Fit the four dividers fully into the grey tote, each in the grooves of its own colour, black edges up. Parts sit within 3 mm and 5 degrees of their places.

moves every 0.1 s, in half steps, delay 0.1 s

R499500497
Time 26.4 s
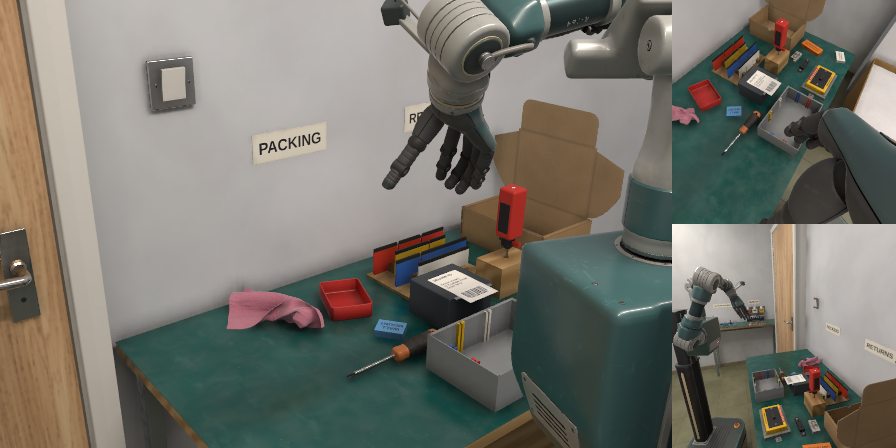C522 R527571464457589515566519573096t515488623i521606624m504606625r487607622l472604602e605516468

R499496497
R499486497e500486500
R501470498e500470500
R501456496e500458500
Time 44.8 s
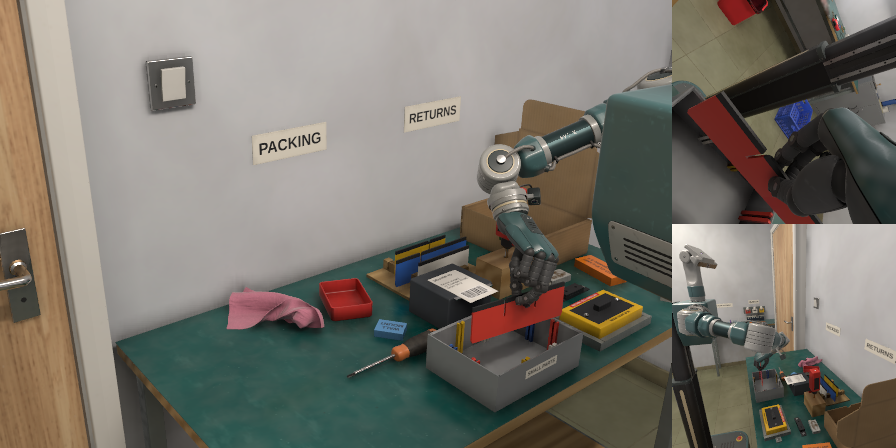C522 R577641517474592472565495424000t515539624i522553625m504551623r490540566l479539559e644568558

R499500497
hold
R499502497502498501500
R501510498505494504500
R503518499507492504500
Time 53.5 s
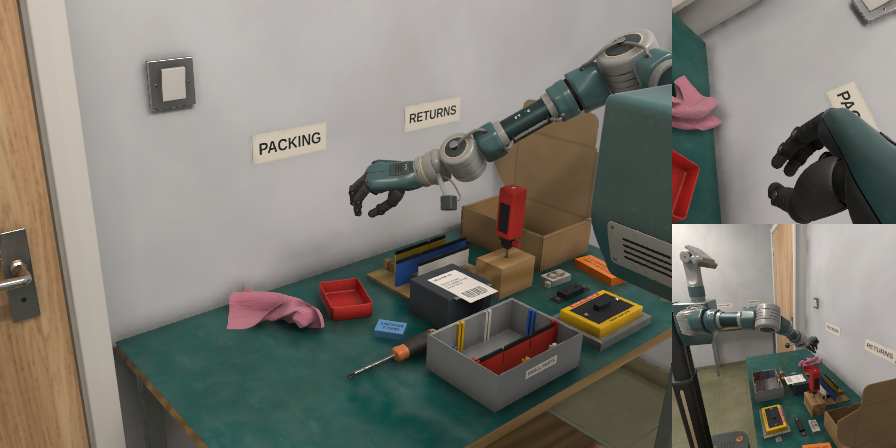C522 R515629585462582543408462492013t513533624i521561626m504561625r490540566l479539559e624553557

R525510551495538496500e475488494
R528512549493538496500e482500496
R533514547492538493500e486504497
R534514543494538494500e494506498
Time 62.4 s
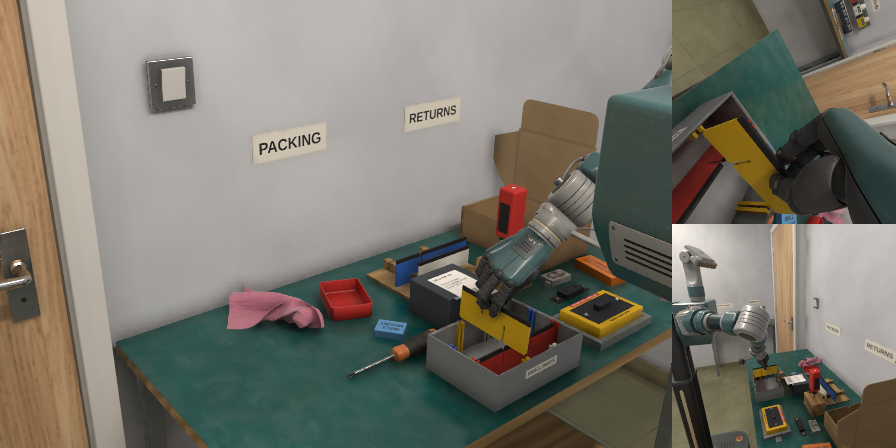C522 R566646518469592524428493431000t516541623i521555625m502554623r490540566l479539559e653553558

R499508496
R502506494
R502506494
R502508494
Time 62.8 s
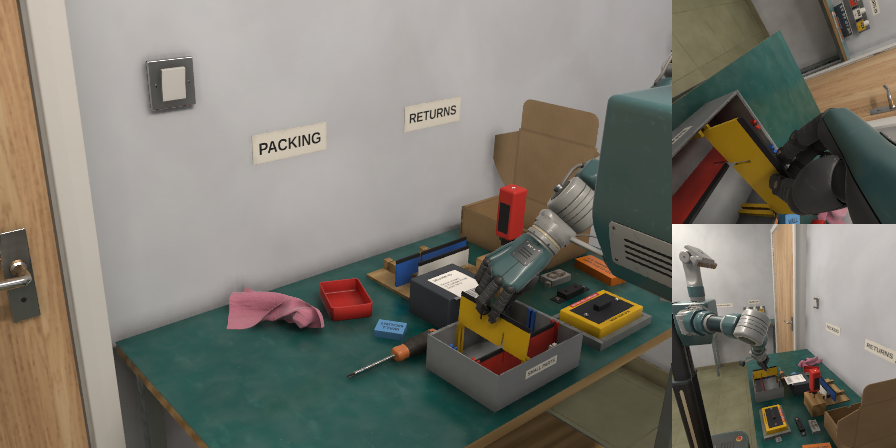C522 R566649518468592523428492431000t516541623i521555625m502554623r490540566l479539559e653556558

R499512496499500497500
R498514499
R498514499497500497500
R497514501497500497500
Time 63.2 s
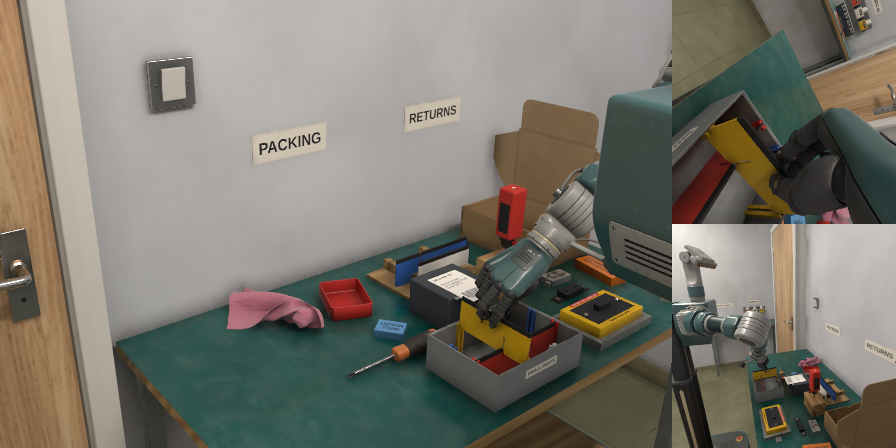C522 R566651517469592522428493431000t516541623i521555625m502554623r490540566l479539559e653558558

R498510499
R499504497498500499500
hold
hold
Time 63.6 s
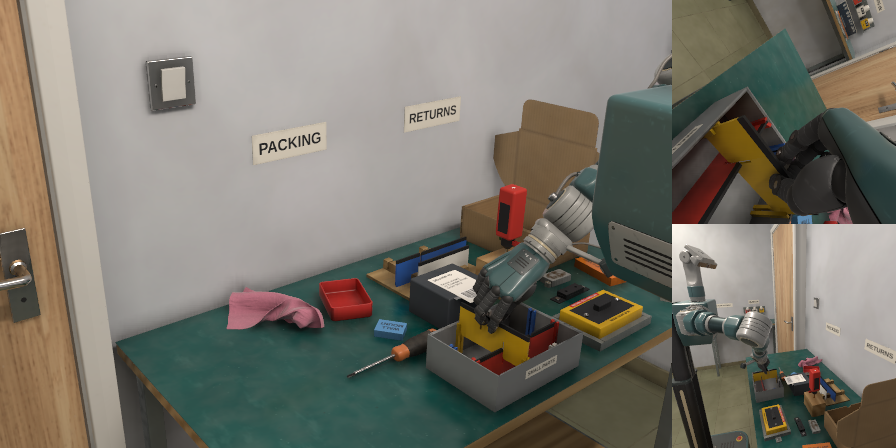C522 R566653518470593521428492431000t516541623i521555625m502554623r490540566l479539559e651558558

R499508497
R499516497
R501528496
R501534496
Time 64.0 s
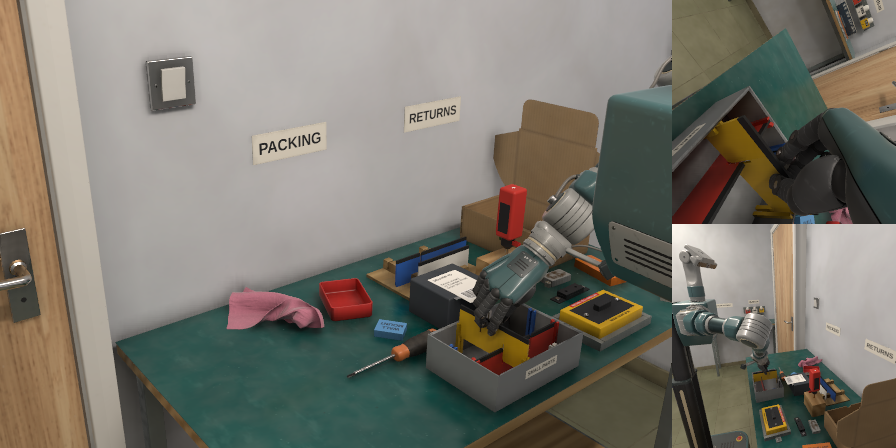C522 R566655518470593520428492431000t516541623i521555625m502554623r490540566l479539559e651560558

R499536497
R499530497
R499522497
R499512496
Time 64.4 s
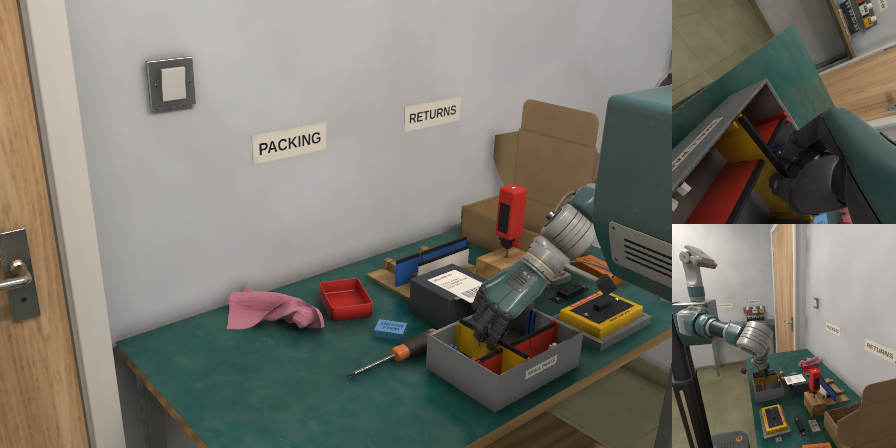C522 R566662518470593520428492431000t516541623i521555625m502554623r490540566l479539559e651567558

R499504497
hold
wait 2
Rt498491499i500506500m500506499
Rt498490499i499506500
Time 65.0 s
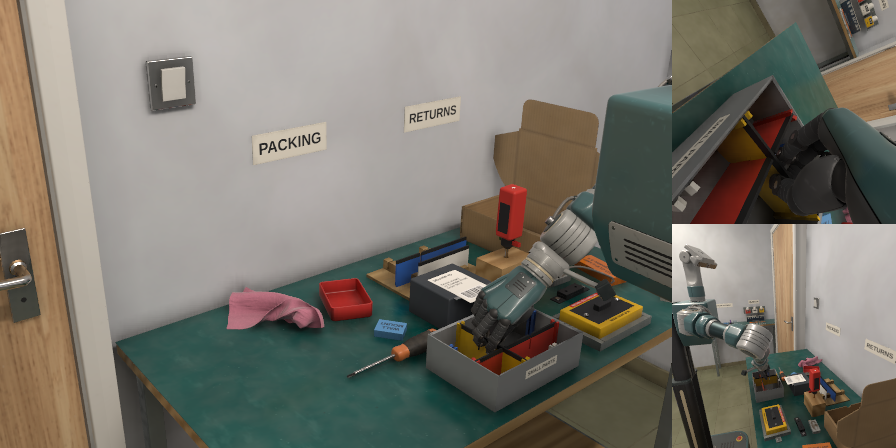C522 R566664517470593520428492431000t516541623i521555625m502554623r490540566l479539559e651569557

Rt499490499i499506500m500506499
Rt499494501i500505500m500505501
Rt500500501i500502500m501502502
Rt499502502i500500501
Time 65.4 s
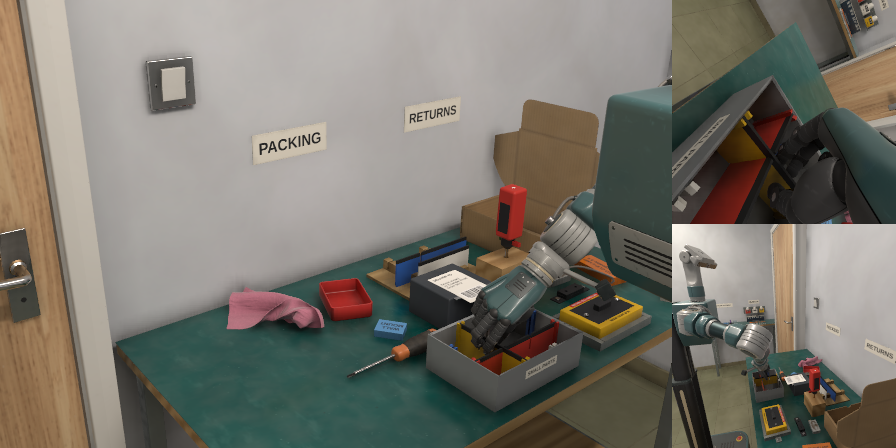C522 R566664517470593520428492431015t514531622i521561625m503560622r490540566l479539559e651569557

Rm501499502
Ri500498500
hold
hold
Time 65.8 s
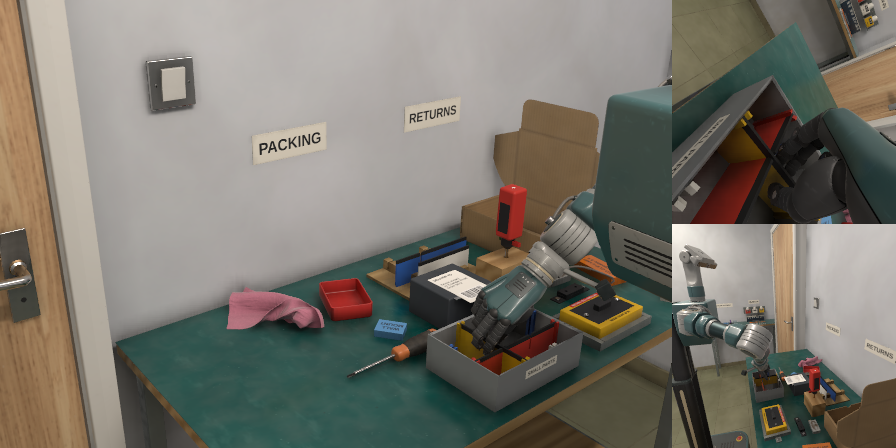C522 R566664518470593520428492431013t513533624i521561625m504561625r490540566l479539559e651569557

R501486498
R499466497
R496440501
R490424505502502501500
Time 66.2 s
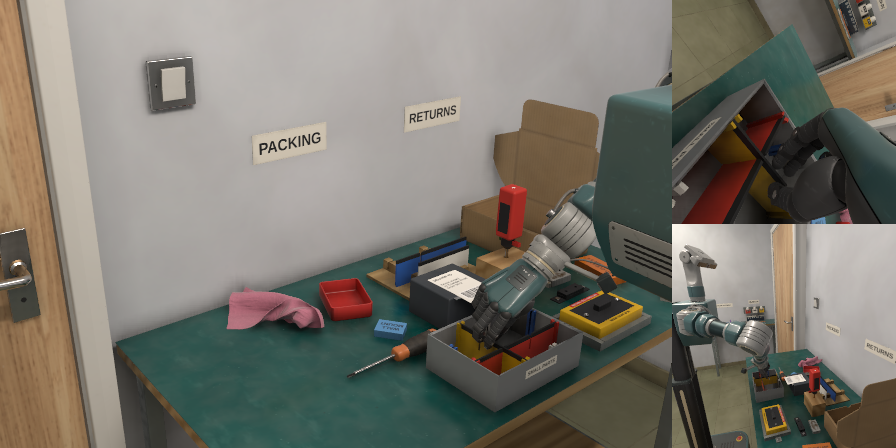C522 R566660518470593520428492431013t513533624i521560625m504561625r490540566l479539559e651566558

R473430518508506503500
R455448533511512506500e483462501
R435468550512518508500
R422478562515522511500
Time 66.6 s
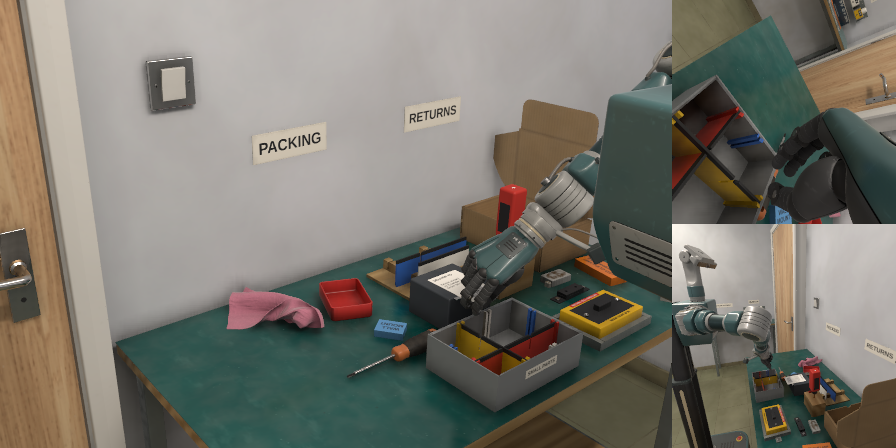C522 R559646523469591527424493435013t513533624i521560625m504561625r490540566l479539559e649554558

R421480566515524513500
R424476569514526515500
R430472571512530515500
R434470571510532514500e475522500
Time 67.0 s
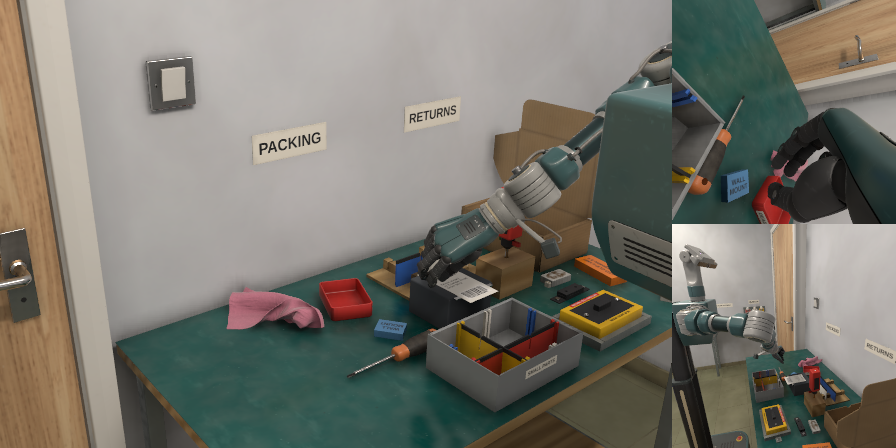C522 R543641539467585541414492449013t513533624i521560625m504561625r490540566l479539559e644558559

R440470573508534513500
R445468575506534513500
R458470575504536512500
R467470573502536513500
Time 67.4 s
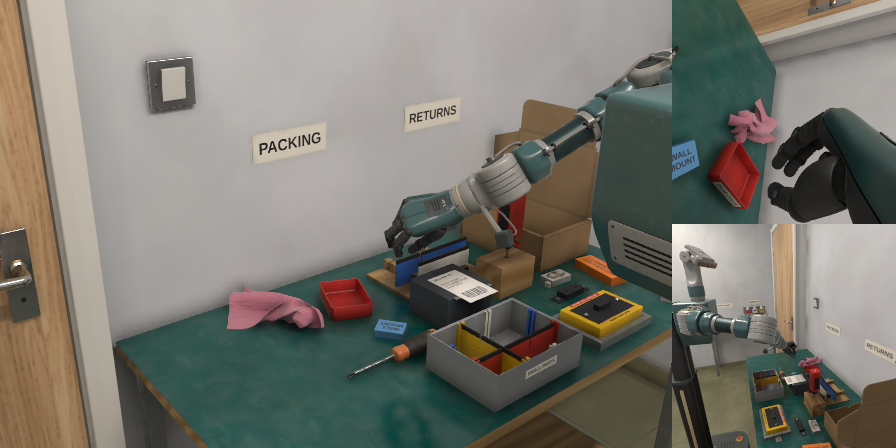C522 R531634555471580553405485471013t513533624i521560625m504561625r490540566l479539559e639562559

R476474572500536513500e484512499
R482478572501536511500e484510499
R490480568499536508500e484508499
R499486567496536507500
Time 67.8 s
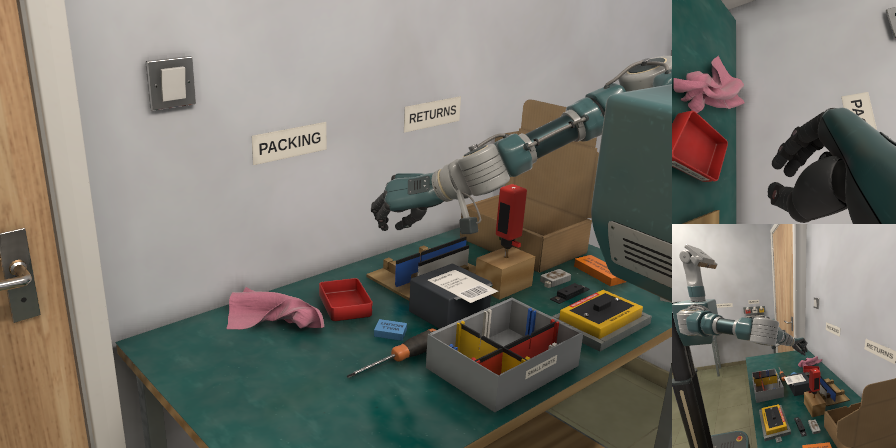C522 R527630569478578558403478493013t513533624i521560625m504561625r490540566l479539559e635564558

R506490565493536508500
R513494563494536506500
R520500559494536506500
R525504559492536506500
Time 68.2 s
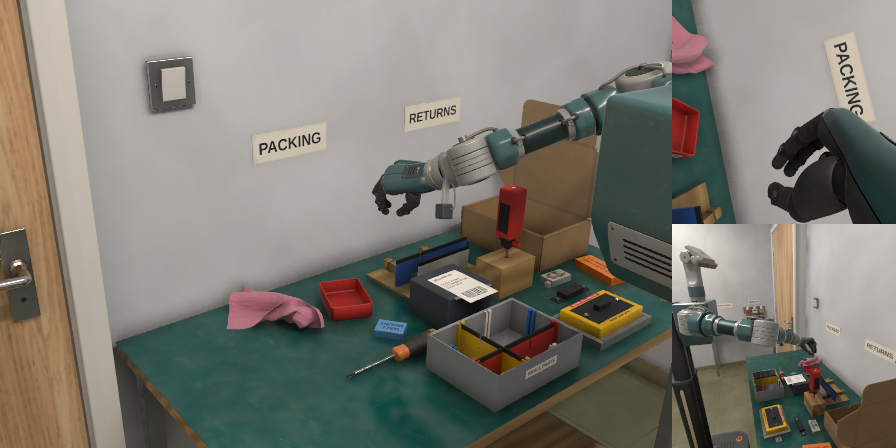C522 R529628586491581559406473523013t513533624i521560625m504561625r490540566l479539559e634566558

R530510554491536503500e496508499
R533514551489536503500e496506499
R539518547487536502500e498504499
R542522544487536502500
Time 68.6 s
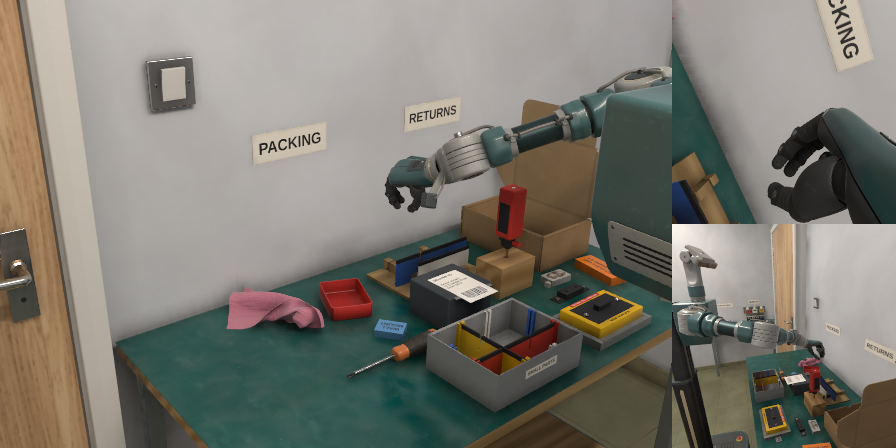C522 R536631597504585552417474549013t513533624i521560625m504561625r490540566l479539559e634568558

R548524539487536500500
R549530536485534499500
R547540529487530500500
R541546522489526501500
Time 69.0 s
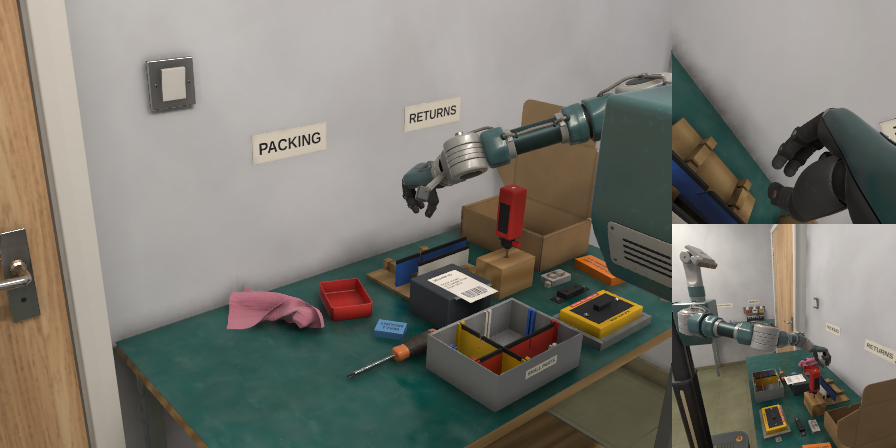C522 R546637606515590540432480571013t513533624i521560625m504561625r490540566l479539559e634571558

R528554511492516499500e493524496
R513556504496508499500e487524494
R504548499e487524494
R501532498e491518495
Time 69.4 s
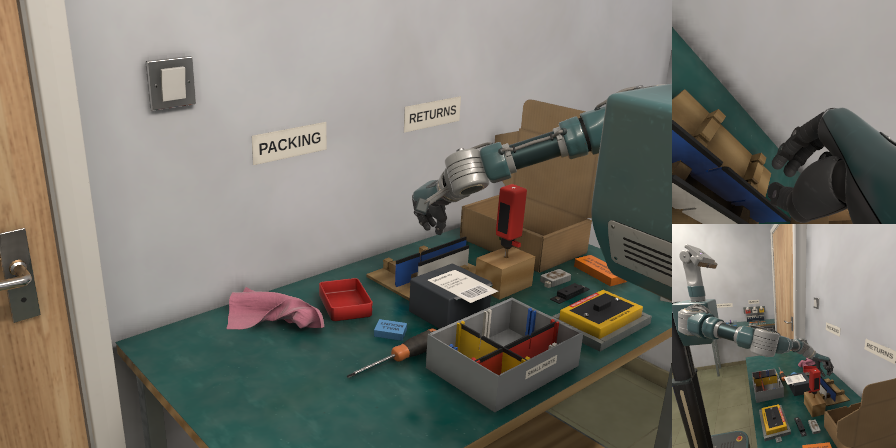C522 R552649608519592534440484578013t513533624i521560625m504561625r490540566l479539559e634576557

R501514496
R499502496
hold
R499498497
R499500497
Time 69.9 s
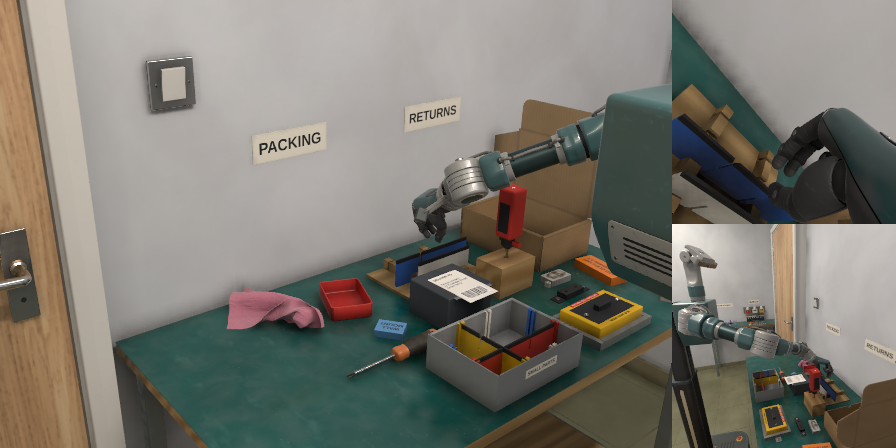C522 R552652608519592534440484578013t513533624i521560625m504561625r490540566l479539559e633578556

R499506497
R499512497
R501520498
R501526498
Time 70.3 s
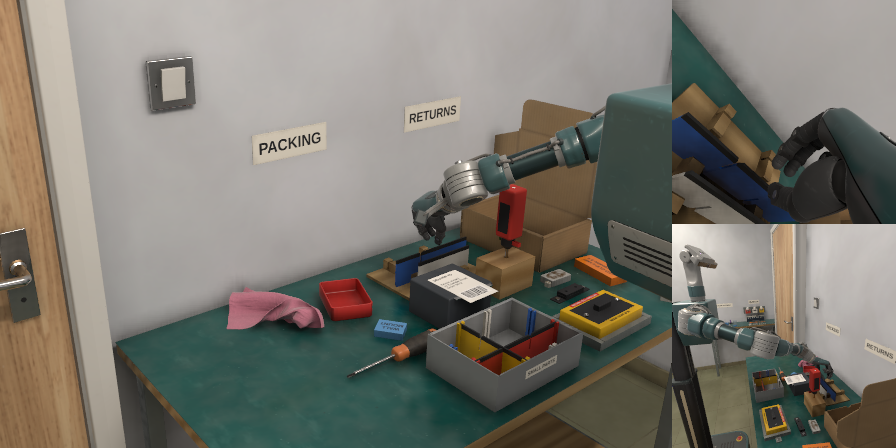C522 R552653608519592534440484578013t513533624i521560625m504561625r490540566l479539559e632579556

R499532496
R499530496
R501524498
R501516498
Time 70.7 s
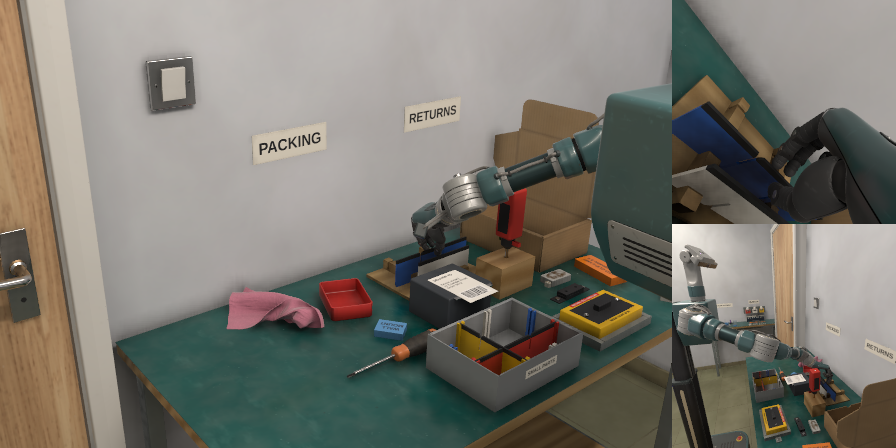C522 R552660608519592534440484578013t513533624i521560625m504561625r490540566l479539559e631582555

R499508497
hold
hold
hold
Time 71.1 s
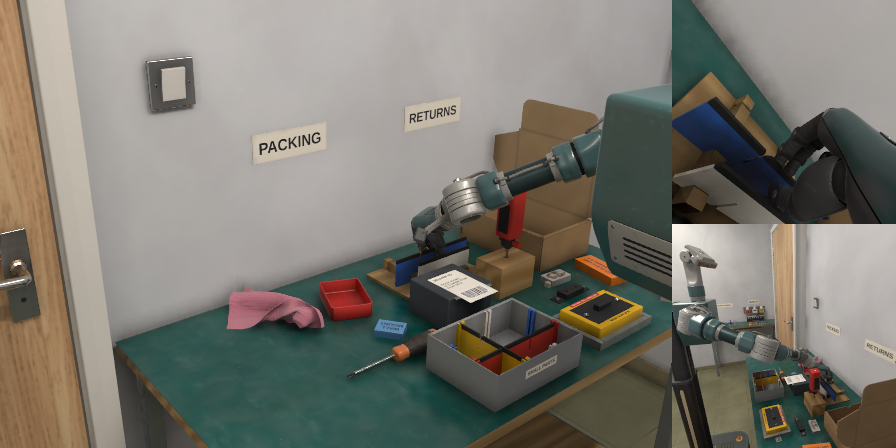C522 R552662608519592534440484578013t513533624i521560625m504561625r490540566l479539559e630584554

Rt501508500i500494500m500492499
hold
Rt501507499i500493499m501493498
Rt500504499i500495499m501496499
Rt501506498m501494497
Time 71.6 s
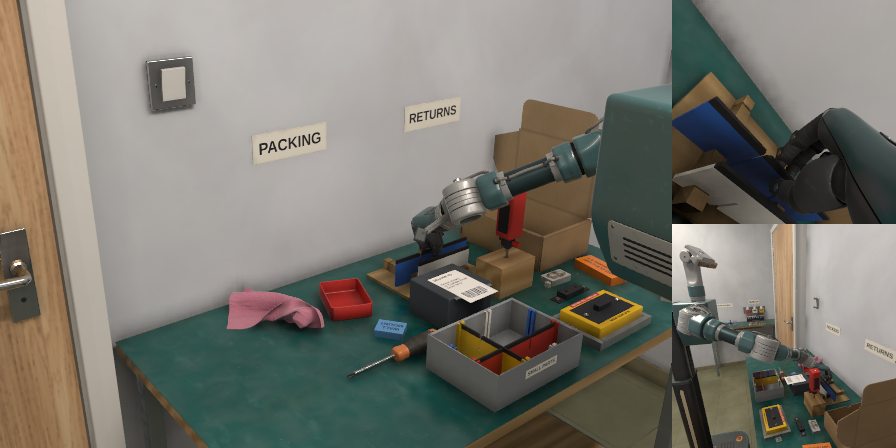C522 R552662608519592534440484578001t514539625i521555625m504555625r490540566l479539559e630584554

Rt501508497i500496498m500493496
Rt502511497i500495498m500492496
Rt502513495i500494497m500491495
Rt502515495i499494497m501490495
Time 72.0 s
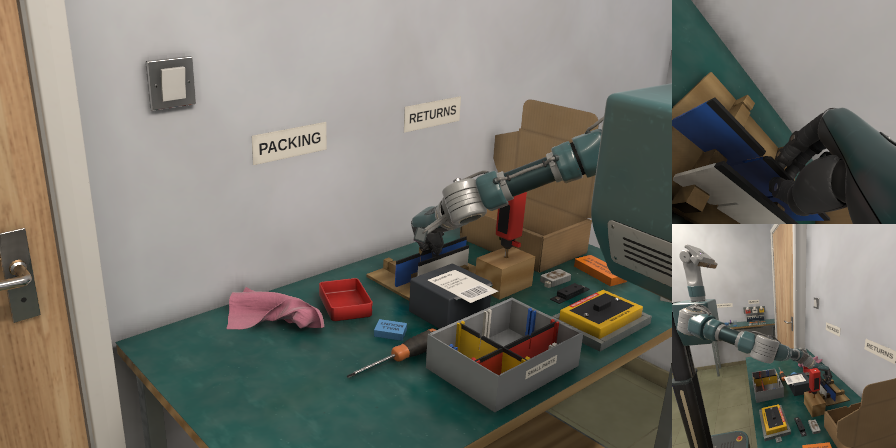C522 R552662608519592534440484578000t514539624i521553624m504553624r490540566l479539559e630584554

Rt503517494i499493497
hold
hold
R501482498
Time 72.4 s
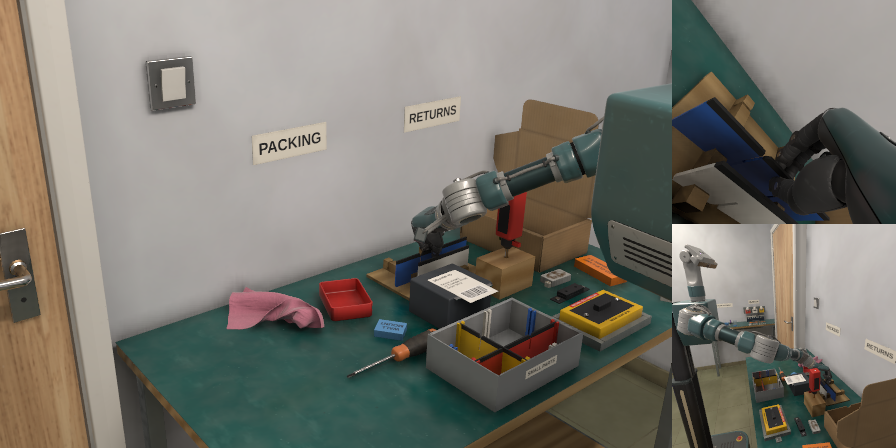C522 R552662608519592534440484578000t515539624i521552624m505553624r490540566l479539559e630584554

R499462497
R499434497e511462512
R501412498e514448515
R501404496501496498500t499503499i500499500m499501500
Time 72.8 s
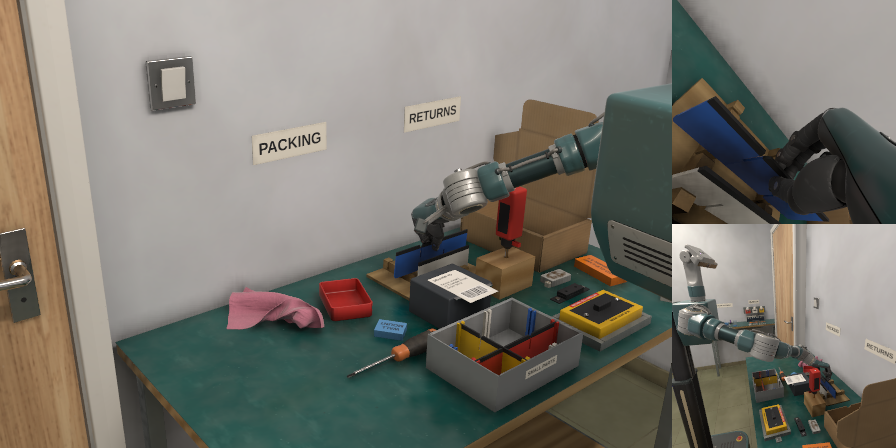C522 R552655608519592534440483578000t515539624i521553624m505552623r490540566l479539559e632580556

R503410492501490498500t499505499i500498500m498502501
R503426486501480498500t499507498i500497500m498503501
R503440484501470498500t500509497i500494498m498501500
R504454480501464498500t501511496i499493497m500499499
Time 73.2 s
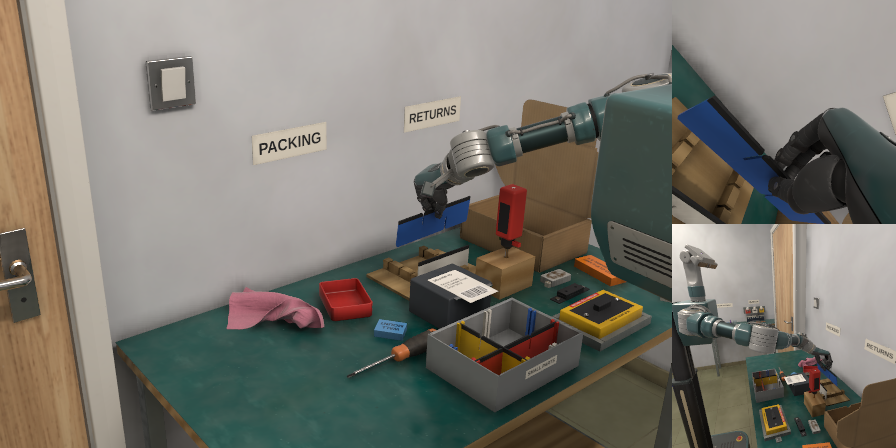C522 R552636607517592536434483573000t515539625i521554625m503554625r490540566l479539559e638570558

R504458480501462498500t502512494i499494497m501495497e542466501
R505460479500462500500
R506460477502462501500
R508462475501462498500
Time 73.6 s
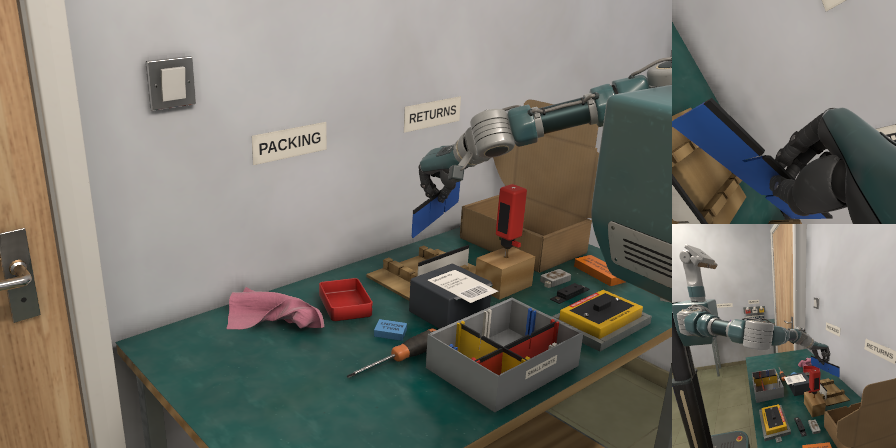C522 R553627604508591540417484553000t515540623i521553625m503554624r490540566l479539559e648563558

R508466471501462498500
R507472466500462500500
R508482463501462498500
R511488461501464498500e528468492
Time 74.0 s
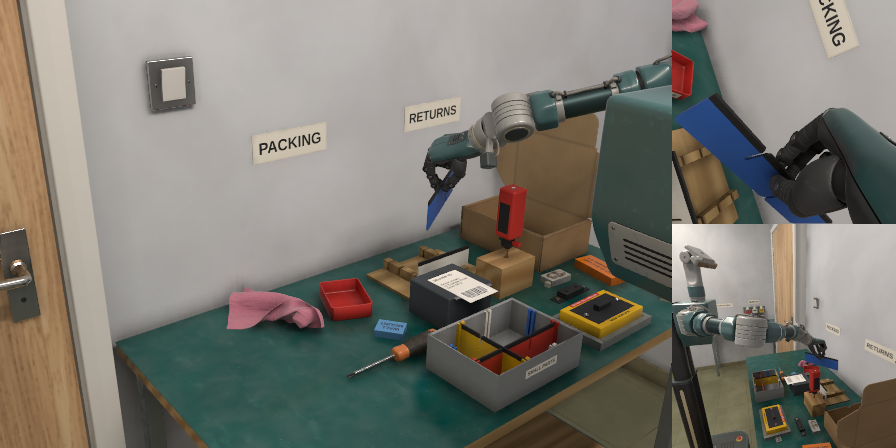C522 R554620598497591542405484528000t515540623i521554625m503554624r490540566l479539559e657558557

R510496457501462498500
R511498455501462498500
R511500453501462498500
R511498455501462498500
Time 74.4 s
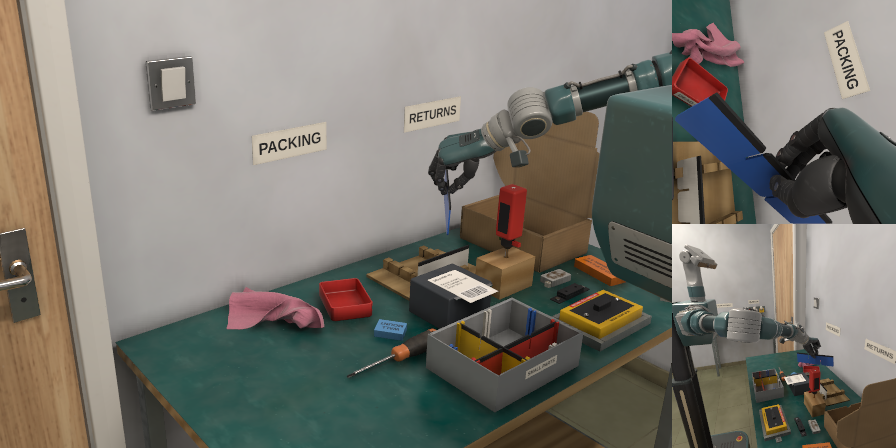C522 R556619590487590541401485501000t515540623i521554625m503554624r490540566l479539559e662552556

R511498455501462498500
R508498456501462498500
R509500454501462498500
R510500453501460498500
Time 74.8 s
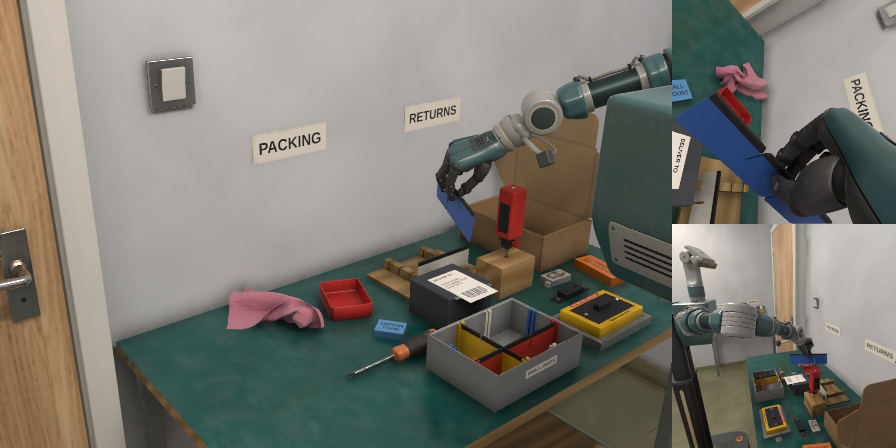C522 R558619581477590537404487474000t515540623i521554625m503554624r490540566l479539559e665549554

R510498453501460498500
R509498454501462498500
R509498454501462498500e507524498
R509498454500462500500e507518498
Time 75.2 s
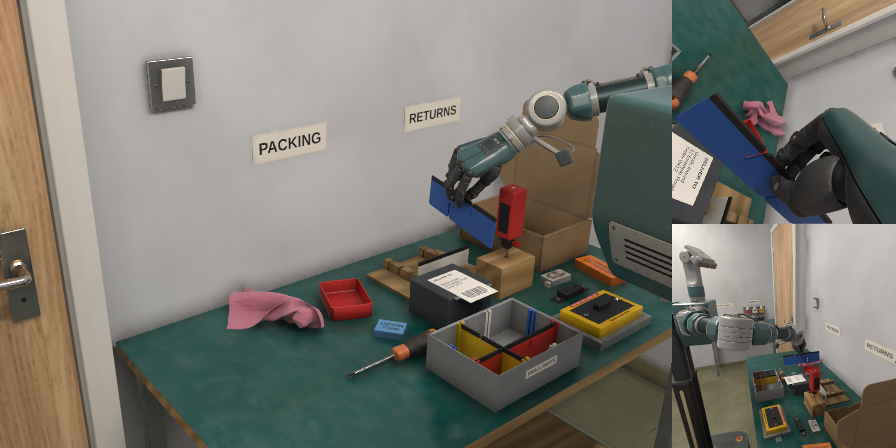C522 R560619573470590531413488452000t515540623i521554625m503554624r490540566l479539559e670556553

R508498456502462501500
R508500456503462499500
R508502456501462498500
R508502456501462498500
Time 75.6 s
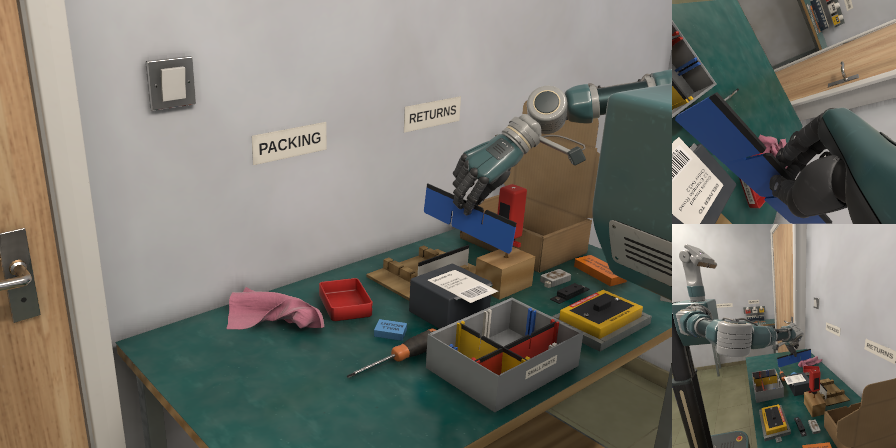C522 R562619564463590523430489430000t515540623i521554625m503554624r490540566l479539559e671559553

R510502457501462498500
R508500456501462498500
R508502456501462498500e485500506
R508500458501462498500
